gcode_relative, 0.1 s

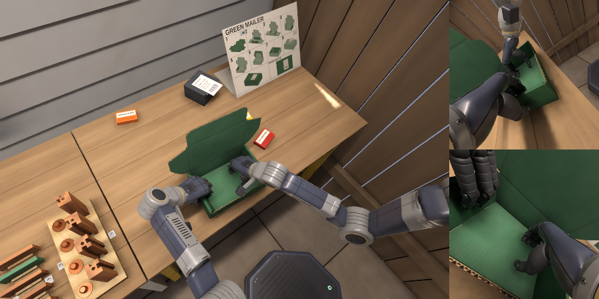R 547 -16 17, 0 0 -100, 100 -8 0, 47, tips 14 16 124, 21 78 125, 4 78 125, -13 78 121, -27 80 109. L 565 145 46, 0 -19 -98, 6 98 -19, 16, tips 16 -33 123, 21 -63 125, 4 -65 125, -12 -68 121, -26 -68 109. Base. Camera 330 335 896, 33 -39 -86, -67 -74 7

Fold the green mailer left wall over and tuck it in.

T1 G91 G1 X0.0 Y0.0 Z0.0 A0.0 B0.0 C0.0 S47.8
T2 G91 G1 X0.2 Y0.1 Z-0.6 A3.3 B-0.1 C-0.1 S1.7
T2 M100 (thumb) 0.0 -1.5 -0.9
T2 M100 (index) -0.2 1.5 -0.2
T2 M100 (middle) -0.5 1.3 -0.3
